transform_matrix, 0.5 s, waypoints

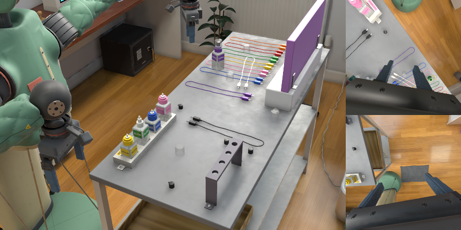R 524 -443 287, 0 0 -100, 0 -100 0, 110. L 572 425 255, 0 -1 -100, -46 89 0, 53. Base. Camera 1051 -1091 998, -29 76 -58, 95 32 -4
right matrix: 1.000 0.000 -0.002 0.524 0.000 -1.000 -0.001 -0.443 -0.002 0.001 -1.000 0.287; gripper: 0.110
left matrix: -0.887 -0.461 -0.002 0.572 -0.461 0.887 -0.005 0.425 0.004 -0.004 -1.000 0.255; gripper: 0.053
base: 0.000 0.000 0.000

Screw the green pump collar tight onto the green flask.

right matrix: 1.000 0.000 -0.001 0.523 0.000 -1.000 -0.002 -0.443 -0.001 0.002 -1.000 0.287
left matrix: -0.520 -0.854 0.003 0.590 -0.854 0.520 0.002 0.561 -0.004 -0.002 -1.000 0.243
